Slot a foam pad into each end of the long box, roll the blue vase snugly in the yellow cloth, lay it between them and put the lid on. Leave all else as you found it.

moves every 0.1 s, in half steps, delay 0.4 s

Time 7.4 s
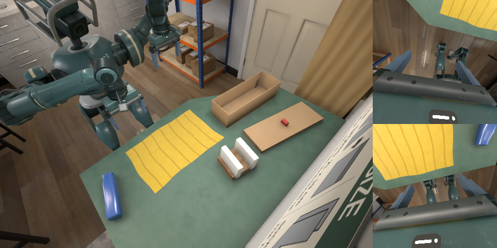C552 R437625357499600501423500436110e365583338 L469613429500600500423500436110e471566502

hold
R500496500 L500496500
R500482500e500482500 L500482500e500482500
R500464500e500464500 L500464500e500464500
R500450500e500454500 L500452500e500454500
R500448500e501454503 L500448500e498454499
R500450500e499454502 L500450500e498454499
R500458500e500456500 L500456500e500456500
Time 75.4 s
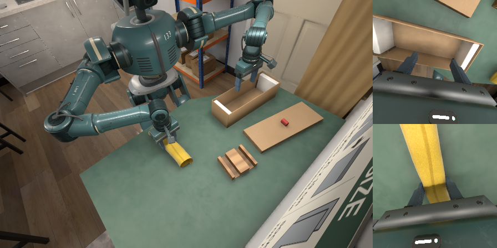C552 R468663350500600500422500438051e394602334 L553634402500600500417500444080e579583473

R505498504517500480500
R510496509525500468500
R513496513532500460500
R513496513538500453500
R513496511541500450500
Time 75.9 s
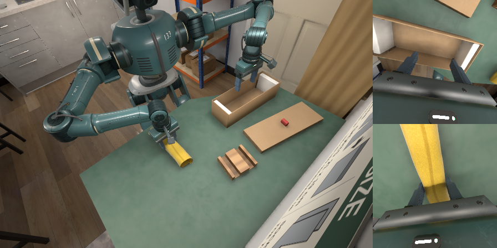C552 R468663350503600503422504438051e392602334 L553634402500600500417500444080e579583473

R510500507541500450500
R505502504539500450500
R499504497536500455500
R494504494529500463500
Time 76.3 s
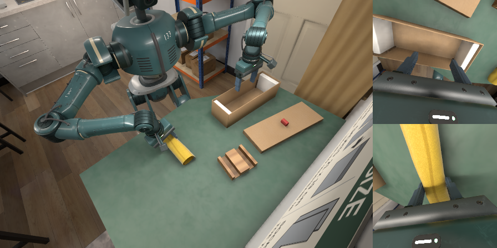C552 R470663353529592524428538442051e378608338 L553634402500600500417500444080e579583473

R494506494521500473500
R495506496514500481503
R498504499507500492500
R500504500
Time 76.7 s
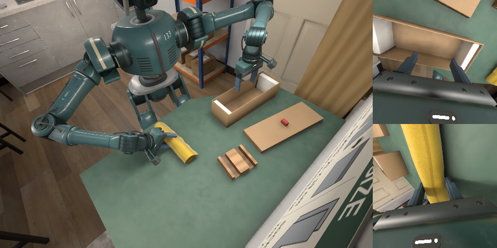C552 R471663353559566547448575459051e366617345 L553634402500600500417500444080e579583473

R496504499491500510500
R493502496483498522500
R483500486479498527500
R476496482480500523500
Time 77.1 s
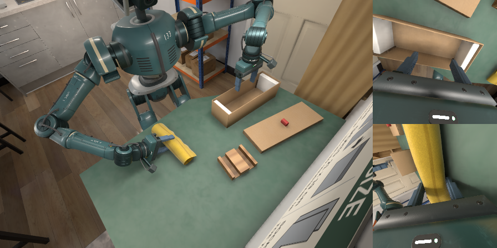C552 R470663352568550554461587469053e363621348 L553634402500600500417500444080e579583473

R471496478483500522500e496466492
R473494479483500522531
R483486486479500525500
R494478498478498529500
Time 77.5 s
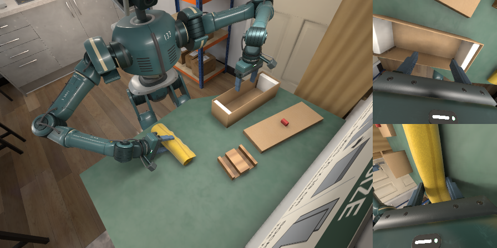C552 R468663351561562549451578461054e363617347 L553634402500600500417500444080e579583473

R506474506472498535500
R512476508466500542500
R517480512462500547500
R520484515464500547500
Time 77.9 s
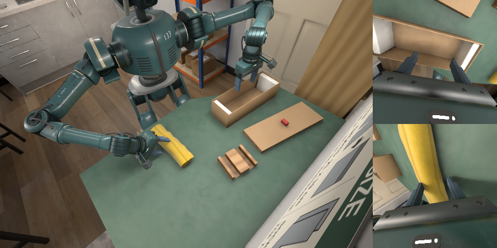C552 R463662347549578539439563452063e363611345 L553634402500600500417500444080e579583473

R519488514468502540500
R513492511476502530500e581470484
R506496506486500517500
hold
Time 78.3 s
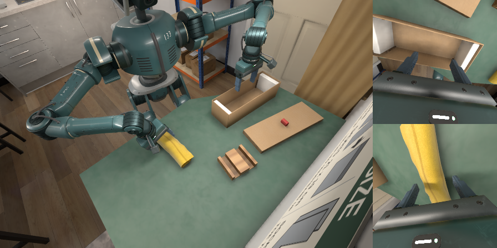C552 R465657348523596519426529440085e377604338 L553634402500600500417500444080e579583473

hold
R500500500
R500498500500500500500 L498500499
R495490496 L492502493
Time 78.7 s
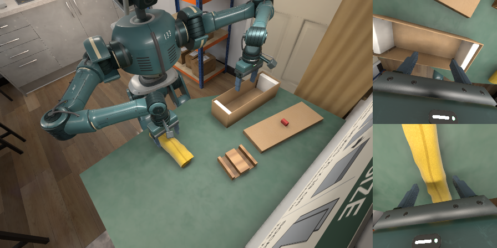C552 R468655351500600500422500438085e394599334 L553634402500600500417500444080e579582473

R487478489 L480504485
R468462475 L459508472
R449450463 L439512462500498500500
R429458454 L425516453
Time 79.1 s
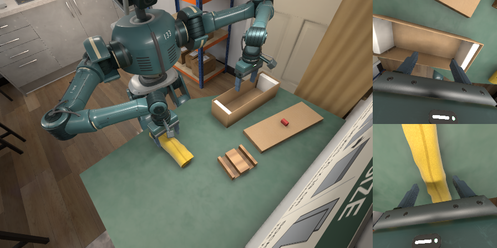C552 R468655351500600500422500438085e394599334 L553634402500600500417500444080e579582473

R415472450 L417518446497498501500
R406482447 L413518445497498501500e479478403
R406484447 L413518445e471478400
R404484444 L413518445500498500500e465486399
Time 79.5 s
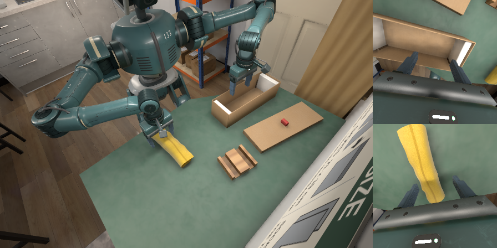C552 R462647346500600500422500438085e387595335 L544636397500600501417500444080e579580464

R406484445 L413518445499496502500e460490403
R413486449 L415520445
R424486455 L415518445
R443490467 L417518446498498499500
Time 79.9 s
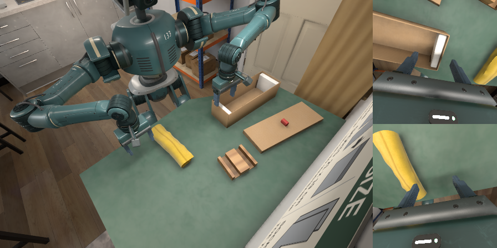C552 R443642335500600500422500438085e367594341 L527640386500600500418500443080e575576443

R464494480 L415518445
R484498491 L414518447499498502500
L417518446499498502500e430508431
L417520446
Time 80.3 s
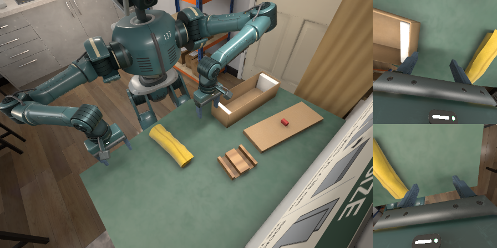C552 R424639324500600501422501438085e353594350 L508644375500600500419500441080e565575423

L416518448498498499500
L423516452
L432514457499498502500
R500500500 L451510470499498502500
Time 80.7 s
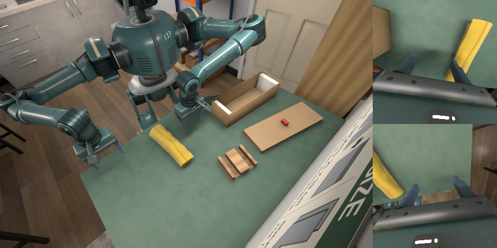C552 R419638321500600500422500438085e351594352 L490648364500600500420500440080e550577406

L469508479
hold
L497500497
hold
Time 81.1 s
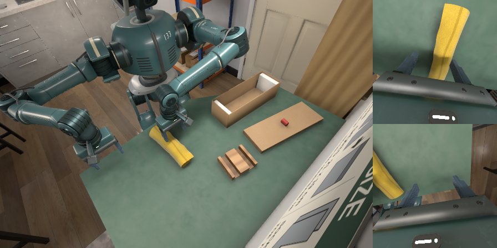C552 R419638321500600500422500438085e351594352 L473651354500600500421500439080e534580395

hold
L498514499500496500500
L497528497500492500500
L495548496500492500500
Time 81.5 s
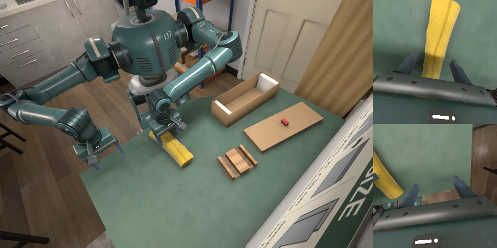C552 R419638321500600500422500438085e351594352 L469652351500600500421500438080e530582393

L499558497
L500554500
L500538500
L498518499
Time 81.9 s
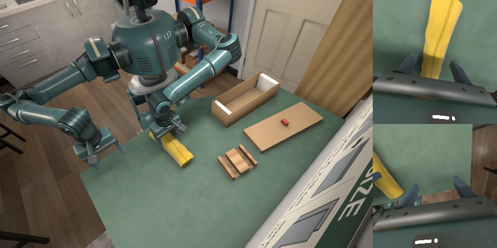C552 R419638321500600500422500438085e351594352 L468656350500600500424499436080e529583393

L500506500
hold
L502500501500500500496
hold
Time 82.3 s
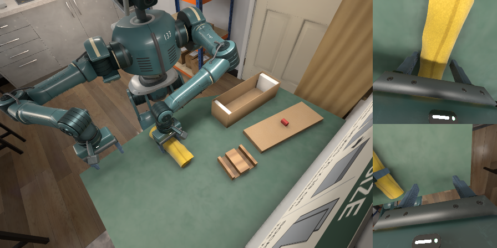C552 R419638321500600500422500438085e351594352 L468666350500600500424499435080e528589392

L500500500500500500496
hold
L500500500500500500496
hold
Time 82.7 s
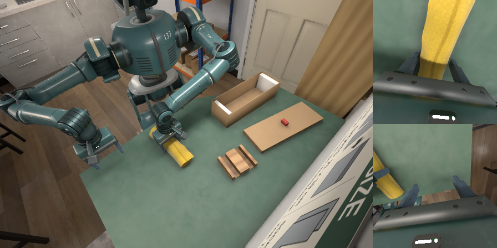C552 R419638321500600500422500438085e351594352 L468666350500600500424499435076e528589392

L500500500500500500496
hold
L500500500500500500496
hold
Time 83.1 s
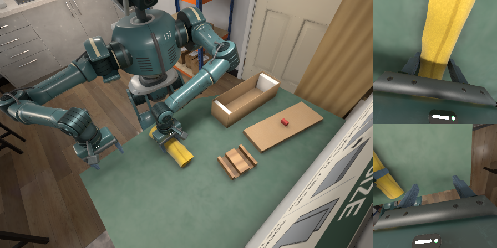C552 R419638321500600500422500438085e351594352 L468666350500600500424499435068e528589392

L500500500500500500496
hold
L500500500500500500496
hold
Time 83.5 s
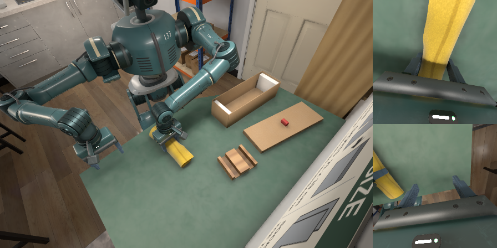C552 R419638321500600500422500438085e351594352 L468666350500600499424499435060e528589392

L500500500500500500496
hold
L500500500500500500496
hold
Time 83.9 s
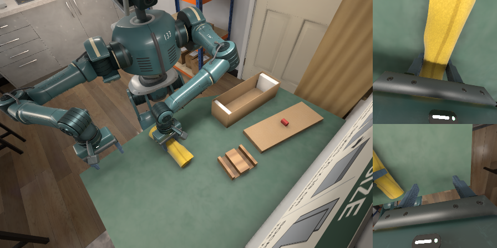C552 R419638321500600500422500438085e351594352 L468666350500600500424499435052e528589392

L500500500500500500496
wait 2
L500488500
L500472500
L503446503500500500505
L508424507500498500500e513452513
L529418520500488500500e533444523
L550422533500476500500e554446536
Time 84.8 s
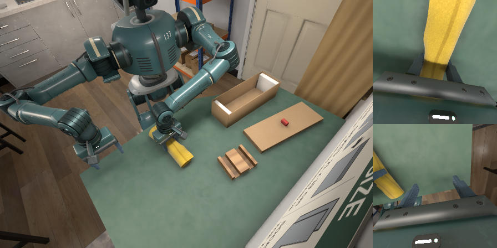C552 R419638321500600500422500438085e351594352 L468666350500600500424499435051e528589392

L568434543502468501500e567452547
L573442547502464501500
L576450550500464500500
L580458553500464500500
